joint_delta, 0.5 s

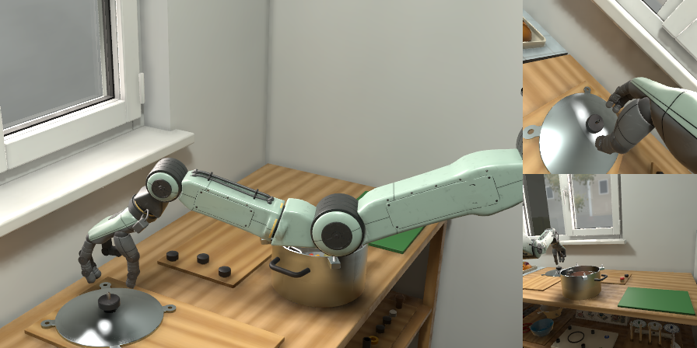R joints -38 59 48 -6 -70 9, 736 508 885, 0 0 -100, 87 49 0, 66, tips 19 14 148, 31 99 150, 8 99 150, -13 48 79. Torso joints 514. Base. Camera -448 1210 1662, 67 -64 -37, -68 -73 2

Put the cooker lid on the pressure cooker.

R495505458495536509493t500505500i500496500m500496500r500500500 T501 B500500500
